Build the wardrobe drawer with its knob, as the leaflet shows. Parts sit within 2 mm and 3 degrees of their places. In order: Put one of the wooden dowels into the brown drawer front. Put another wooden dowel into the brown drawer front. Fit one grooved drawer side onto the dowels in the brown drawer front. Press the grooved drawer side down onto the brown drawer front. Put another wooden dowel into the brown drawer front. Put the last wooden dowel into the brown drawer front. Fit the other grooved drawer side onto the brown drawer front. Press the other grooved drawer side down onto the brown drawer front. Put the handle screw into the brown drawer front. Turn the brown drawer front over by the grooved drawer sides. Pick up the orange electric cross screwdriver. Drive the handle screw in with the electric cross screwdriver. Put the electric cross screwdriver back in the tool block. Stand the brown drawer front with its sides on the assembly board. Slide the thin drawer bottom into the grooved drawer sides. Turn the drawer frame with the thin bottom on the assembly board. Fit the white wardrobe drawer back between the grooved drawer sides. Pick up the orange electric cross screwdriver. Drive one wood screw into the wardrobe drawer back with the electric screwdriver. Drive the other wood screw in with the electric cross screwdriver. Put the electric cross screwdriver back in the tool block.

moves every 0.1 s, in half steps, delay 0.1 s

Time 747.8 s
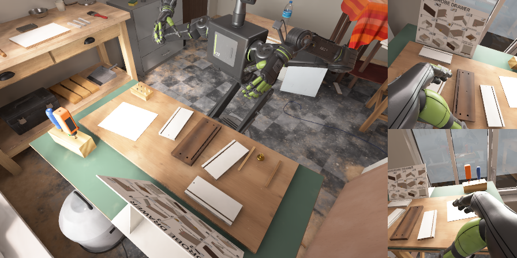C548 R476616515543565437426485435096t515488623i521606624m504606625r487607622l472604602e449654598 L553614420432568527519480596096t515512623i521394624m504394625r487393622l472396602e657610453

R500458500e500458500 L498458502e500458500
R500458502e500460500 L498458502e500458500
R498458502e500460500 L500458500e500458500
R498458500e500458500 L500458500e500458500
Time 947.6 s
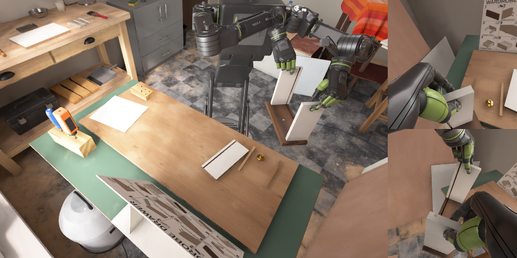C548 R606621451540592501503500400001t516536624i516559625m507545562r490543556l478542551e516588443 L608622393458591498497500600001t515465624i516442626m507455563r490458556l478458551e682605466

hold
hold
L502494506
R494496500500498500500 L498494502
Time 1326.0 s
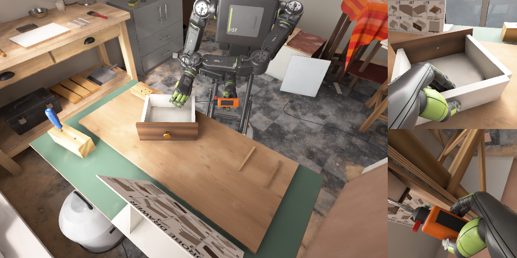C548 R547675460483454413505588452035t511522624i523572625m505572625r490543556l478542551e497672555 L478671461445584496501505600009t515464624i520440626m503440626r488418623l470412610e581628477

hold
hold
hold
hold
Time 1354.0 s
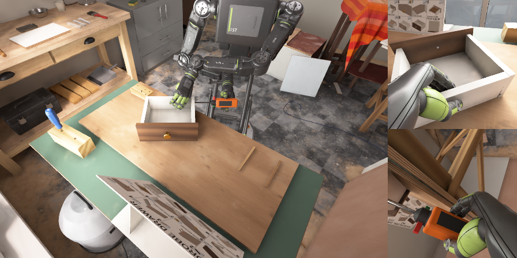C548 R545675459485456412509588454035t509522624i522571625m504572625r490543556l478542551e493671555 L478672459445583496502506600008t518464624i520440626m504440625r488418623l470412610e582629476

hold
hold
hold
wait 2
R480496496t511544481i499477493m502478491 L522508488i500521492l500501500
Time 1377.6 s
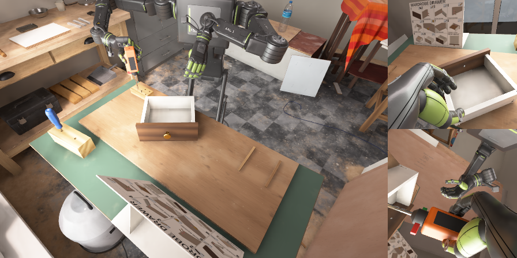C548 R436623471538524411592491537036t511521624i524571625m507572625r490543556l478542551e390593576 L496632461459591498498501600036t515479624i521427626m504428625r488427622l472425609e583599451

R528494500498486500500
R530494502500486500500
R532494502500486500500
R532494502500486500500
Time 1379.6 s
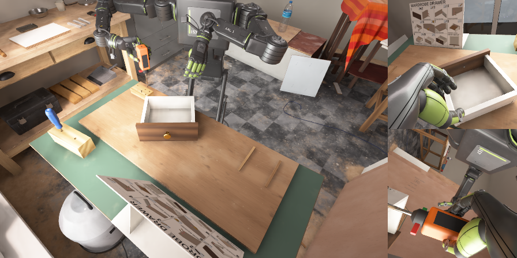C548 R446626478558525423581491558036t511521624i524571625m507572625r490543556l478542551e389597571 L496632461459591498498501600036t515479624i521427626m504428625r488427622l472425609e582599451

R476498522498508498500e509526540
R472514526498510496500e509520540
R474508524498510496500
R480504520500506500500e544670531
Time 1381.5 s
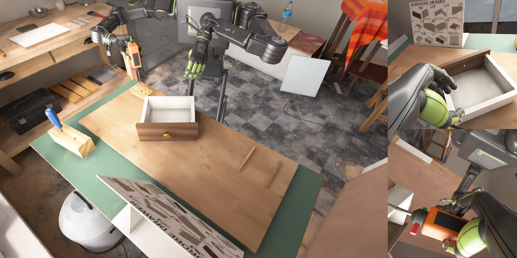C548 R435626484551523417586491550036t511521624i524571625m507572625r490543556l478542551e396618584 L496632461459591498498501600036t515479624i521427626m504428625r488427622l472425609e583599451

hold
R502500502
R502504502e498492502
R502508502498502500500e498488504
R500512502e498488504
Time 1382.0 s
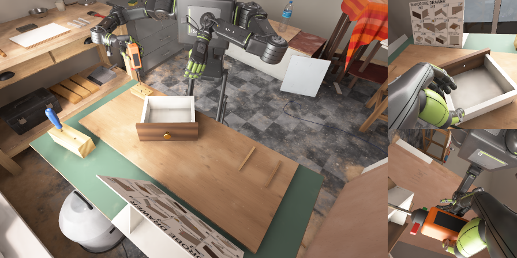C548 R435627485551523417586491550036t511521624i524571625m507572625r490543556l478542551e396618584 L496632461459591498498501600036t515479624i521427626m504428625r488427622l472425609e583599451

R500516502e496486498
R500518502
R502516502
R502514502e496488498
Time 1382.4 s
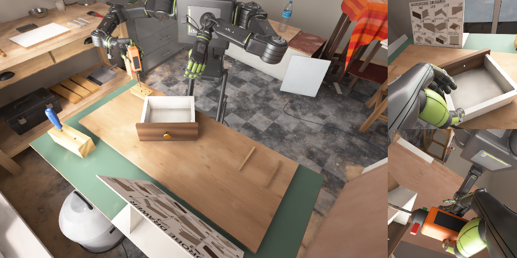C548 R435631485550522416586491549036t511521624i524571625m507572625r490543556l478542551e395615585 L496632461459591498498501600036t515479624i521427626m504428625r488427622l472425609e583599451

R502510502e494482496
R502508502e496488496
R502504502e496488496
R502502502e496488496
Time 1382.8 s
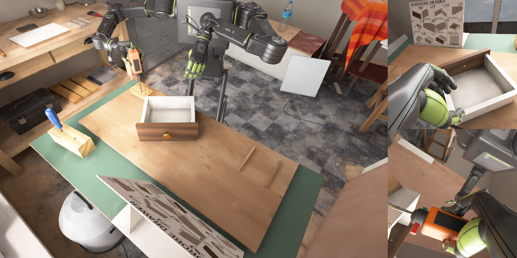C548 R435634484550522416586491549036t511521624i524571625m507572625r490543556l478542551e395613584 L496632461459591498498501600036t515479624i521427626m504428625r488427622l472425609e583599451

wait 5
R504496502
hold
hold
hold
R504498502e496488494
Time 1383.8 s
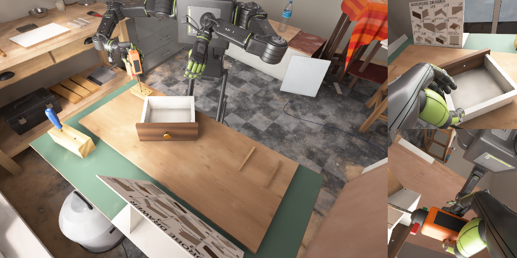C548 R435635484550522416587491549036t511521624i524571625m507572625r490543556l478542551e394611584 L496632461459591498498501600036t515479624i521427626m504428625r488427622l472425609e583599451

R504500502
R502502502
R502502502e496488494
R502502502
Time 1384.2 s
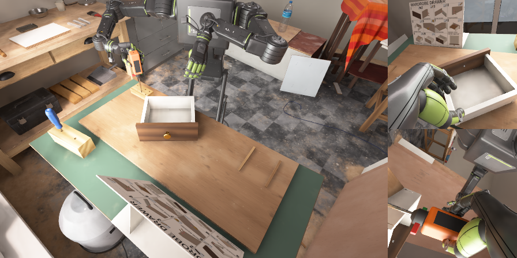C548 R435636484550522416587491549036t511521624i524571625m507572625r490543556l478542551e393608583 L496632461459591498498501600036t515479624i521427626m504428625r488427622l472425609e583599451

R502502502
R502502502
R502502502e496486494
R502502502500500500500
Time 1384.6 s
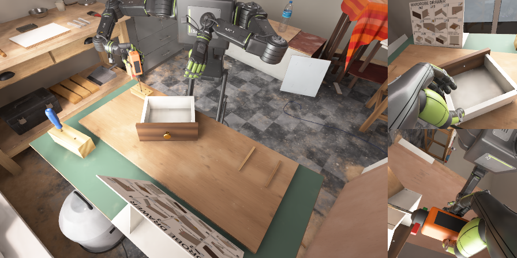C548 R435636485550522416586491549036t511521624i524571625m506572625r490543556l478542551e393608583 L497632461459591498498501600036t515479624i521427626m504428625r488427622l472425609e583599451

hold
hold
R502500500t508538486i497479493m500481493e496488494
R502496500
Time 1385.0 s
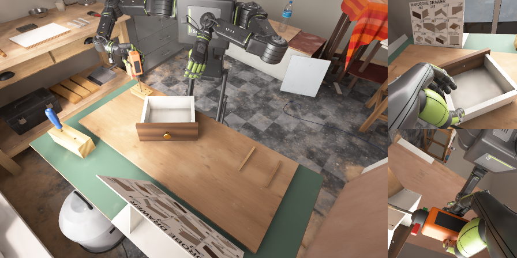C548 R435636485550522416586490549036t510521624i524571625m506572625r490543556l478542551e393606583 L497632461459591498498501600036t515479624i521427626m504428625r488427622l472425609e583599451

R502492502
R502488502
R504484502e500494500
R504480502e500492502
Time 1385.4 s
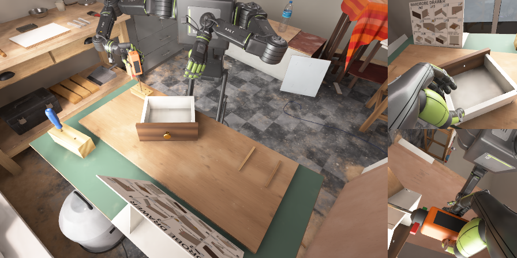C548 R435635484550522416586491549036t512520624i524570625m508572625r490543556l478542551e393604583 L496632461459591498498501600036t515479624i521427626m504428625r488427622l472425609e583599451

R502478502e500492502
R502480502e500494502
R502482502
R502488502
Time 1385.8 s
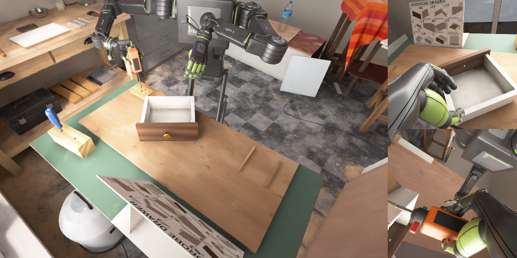C548 R435632485550522416586491549036t513520624i523571625m508571625r490543556l478542551e393603583 L497632461459591498498501600036t515479624i521427626m504428625r488427622l472425609e583599451

R502492502
hold
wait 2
R504500500t504539486i498480494
R504506500498500502500
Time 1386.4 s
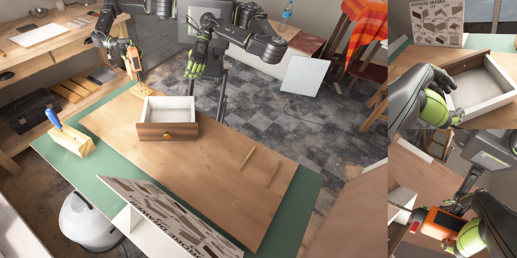C548 R435631485550522416586491549036t513520624i523571625m508571625r490543556l478542551e393603584 L496632461459591498498501600036t515479624i521427626m504428625r488427622l472425609e583599451

R502508500496500504500
R502508502
R502506502e496488494
R504504500e498492494
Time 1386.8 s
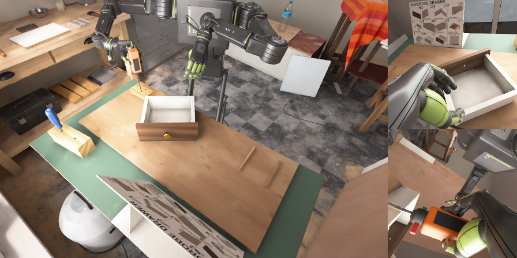C548 R435633484550521416587493550036t512520624i524570625m508572625r490543556l478542551e393603583 L496632461459591498498501600036t515479624i521427626m504428625r488427622l472425609e583599451

R504504500e498498496
hold
R502500504
hold
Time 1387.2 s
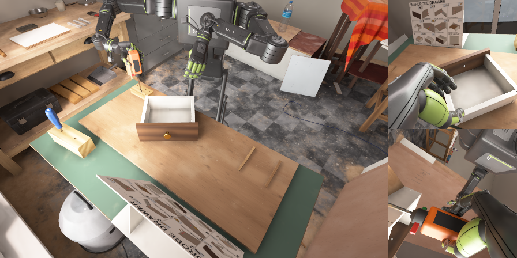C548 R435634484550522416587493549036t512520624i524570625m508572625r490543556l478542551e392602582 L496632461459591498498501600036t515479624i521427626m504428625r488427622l472425609e583599451

R504498502
hold
hold
hold
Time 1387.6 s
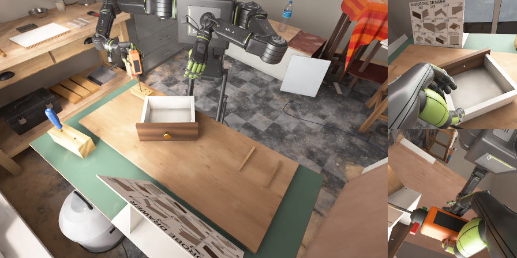C548 R435635484550522416587493550036t512520624i524570625m508572625r490543556l478542551e392602582 L496632461459591498498501600036t515479624i521427626m504428625r488427622l472425609e583599451

hold
R502498504
R500500504502500498500
hold
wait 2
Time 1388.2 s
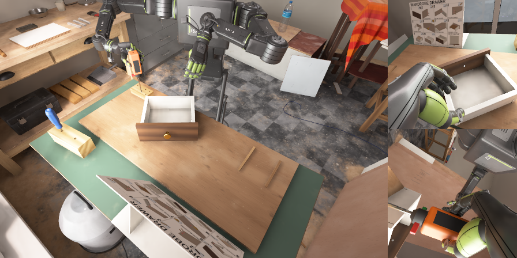C548 R434635484550522416586491549036t512520624i524570625m508572625r490543556l478542551e392601582 L496632461459591498498501600036t515479624i521427626m504428625r488427622l472425609e583599451

hold
hold
R504496504
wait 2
R502498502
R504500502
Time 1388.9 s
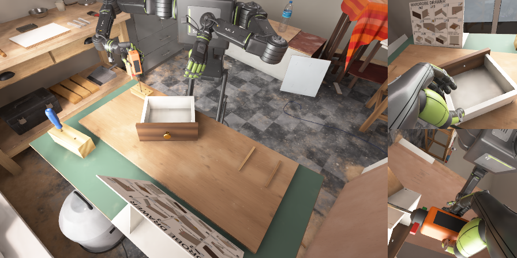C548 R435635485550522416587491549036t512520624i524570625m508572625r490543556l478542551e392602582 L496632461459591498498501600036t515479624i521427626m504428625r488427622l472425609e583599451

hold
R504498502
R502500502
hold
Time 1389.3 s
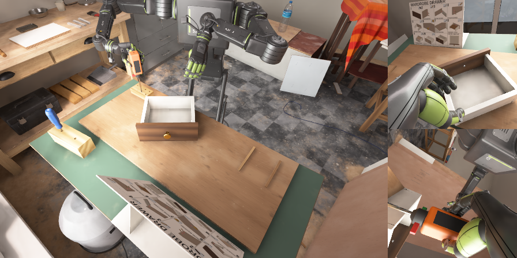C548 R435636485550522416586491549036t512520624i524570625m508572625r490543556l478542551e392601582 L496632461459591498498501600036t515479624i521427626m504428625r488427622l472425609e583599451

R502500502
hold
hold
R502498502
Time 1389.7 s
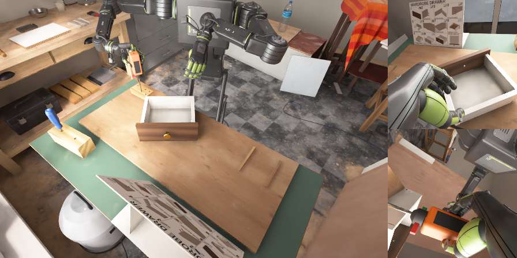C548 R435636485550522416586491549036t512520624i524570625m508572625r490543556l478542551e392601582 L496632461459591498498501600036t515479624i521427626m504428625r488427622l472425609e583599451

hold
hold
hold
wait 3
R504494502
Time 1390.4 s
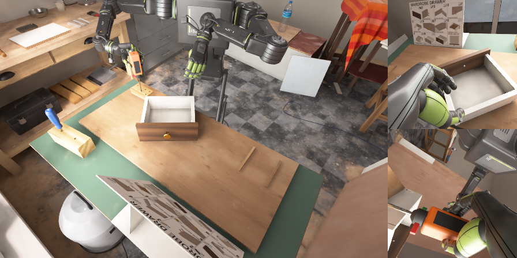C548 R435636485550522416586491549036t512520624i524570625m508572625r490543556l478542551e392601582 L496632461459591498498501600036t515479624i521427626m504428625r488427622l472425609e583599451

hold
R502492502
R502492502
R502492502
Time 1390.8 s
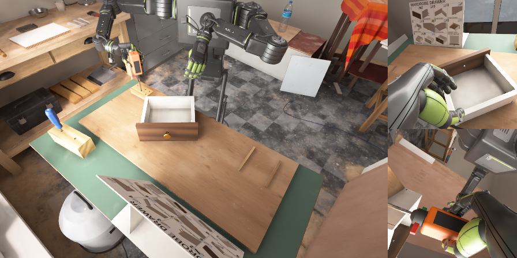C548 R435636485550522416587491549036t512520624i524570625m508572625r490543556l478542551e392601582 L496632461459591498498501600036t515479624i521427626m504428625r488427622l472425609e583599451

R504492502
R504490502
R502488502
R502488502
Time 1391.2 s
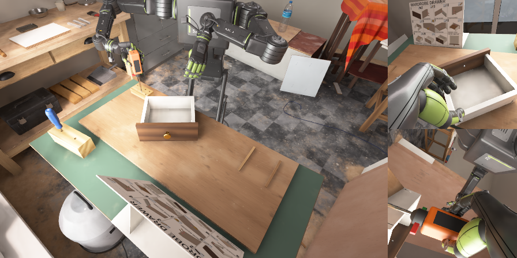C548 R435635485550522416587491549036t512520624i524570625m508572625r490543556l478542551e392602582 L496632461459591498498501600036t515479624i521427626m504428625r488427622l472425609e583599451

R502488502
hold
R502494500
hold
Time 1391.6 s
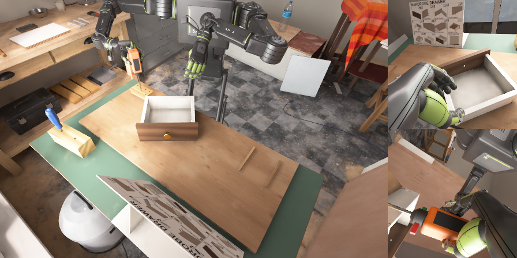C548 R435633485550522416586491550036t512520624i524570625m508572625r490543556l478542551e392602583 L496632461459591498498501600036t515479624i521427626m504428625r488427622l472425609e583599451

hold
hold
R504494502
R504492504
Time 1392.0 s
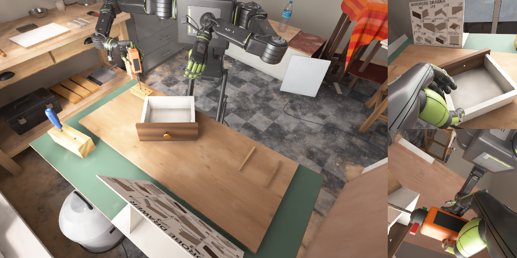C548 R435633485550522416586491549036t512520624i524570625m508572625r490543556l478542551e392602583 L496632461459591498498501600036t515479624i521427626m504428625r488427622l472425609e583599451

R502488504
R502486502
R502484500
R502480502
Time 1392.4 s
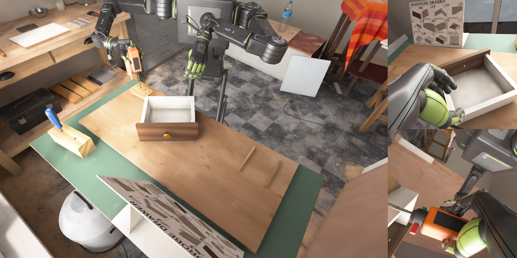C548 R435631485550522416586491550036t512520624i524570625m508572625r490543556l478542551e393602583 L496632461459591498498501600036t515479624i521427626m504428625r488427622l472425609e583599451

R502476502500500498500
R500474498500502498500
R492478490504504494500
R484482482508508490500
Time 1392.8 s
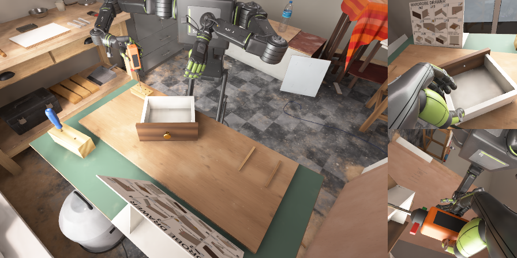C548 R434627484550522416587490549036t512520624i524570625m508572625r490543556l478542551e393602584 L496632461459591498498501600036t515479624i521427626m504428625r488427622l472425609e583599451

R476486472512512488500
R472490466516516486500
R470492464516516482500
R468494466516516482500
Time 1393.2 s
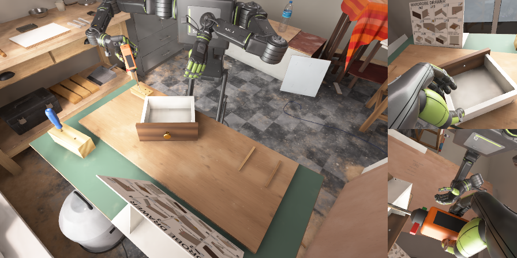C548 R429625478545525414589478540036t512520624i525570625m508572625r490543556l478542551e391600580 L496632461459591498498501600036t515479624i521427626m504428625r488427622l472425609e583599451

R468498468516518484500
R468498468516518484500
R468500470516516482500
R468502470516516482500
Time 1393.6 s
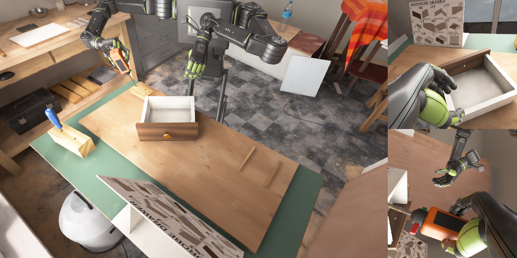C548 R420625469537532413589460523036t512520624i525570625m508572625r490543556l478542551e390599574 L496632461459591498498501600036t515479624i521427626m504428625r488427622l472425609e583599451

R468504472516518484500
R468506474516518484500 L502502502
R468508476516516484500 L498508502
R470512476516516484500 L494514500
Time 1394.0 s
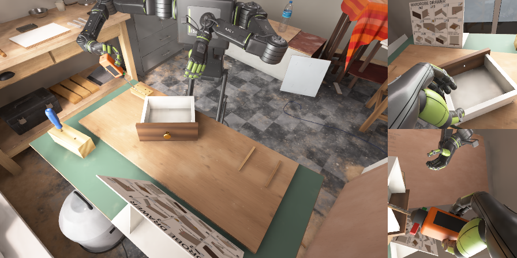C548 R412628462531539413584446506036t512520624i524570625m508572625r490543556l478542551e389598570 L496633461459591498498501600036t515479624i521427626m504428625r488427622l472425609e582600451

R472514478516516482500 L492520498
R472514480516518482500 L490526498
R472514482516518484500 L490528500
R472516484516516484500t507539486i497481495m498481493 L490528500
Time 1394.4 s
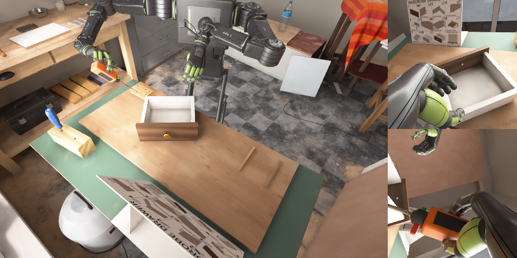C548 R405632457526546415576436488036t512520624i524570625m508572625r490543556l478542551e388597566 L494638460459591498498501600036t515479624i521427626m504428625r488427622l472425609e580604451

R474518486516516484500 L488528500
R476520488516516484500 L488528500
R478522490516516482500 L488528500
R478522490516518482500 L488528498e486514502
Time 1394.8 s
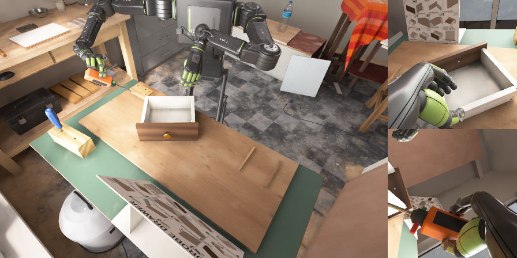C548 R399637454523553418566430473036t513520624i524570625m507571625r490543556l478542551e388597564 L491644460459591498498501600036t515479624i521427626m504428625r488427622l472425609e578607451

R480524490516518484500 L488528498e490510500
R482526494518516484500 L490528500
R482526496518516484500 L490528500
R484528496516516484500 L488528500
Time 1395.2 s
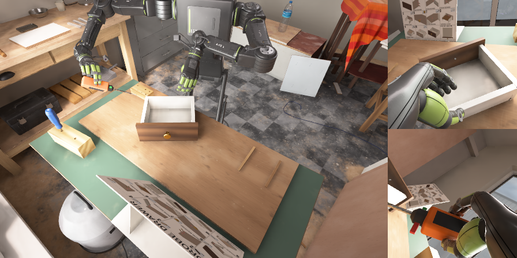C548 R394644452520561423552427456036t513520624i524570625m507571625r490543556l478542551e387598562 L488651459459591498498501600036t515479624i521427626m504428625r488427622l472425609e576610451

R486530498516516482500 L488528498
R488530500516516482500 L490528498
R490530504516518484500 L490526500
R494530504516518484500 L492522502
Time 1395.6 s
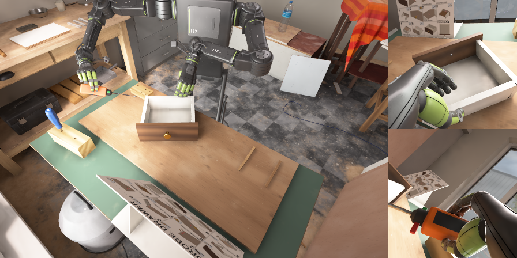C548 R390653451520569430533428439036t513520624i524570626m507571625r490543556l478542551e387599560 L484658458459591498498501600036t515479624i521427626m504428625r488427622l472425609e573615452

R494530506516516484500t505539486i497481494m498482493 L494518502
R494530506516516484500 L494514500e492502500
R496530506516516482500 L496512500
R500532508516516482500 L496512500
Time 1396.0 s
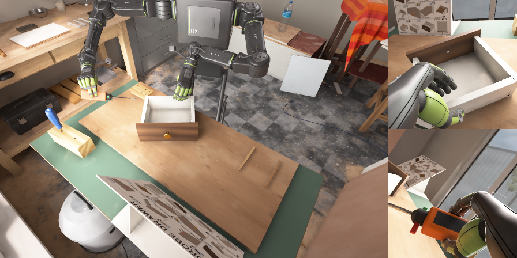C548 R388660452520574436518433428036t512520624i523571625m506571625r490543556l478542551e387599559 L482662458459591498498501600036t515479624i521427626m504428625r488427622l472425609e572616453

R502530510516516484500 L496514502
R504530512516516484500 L496512502
R506528510516514484500 L496512502
R508522508512512486500 L496514502
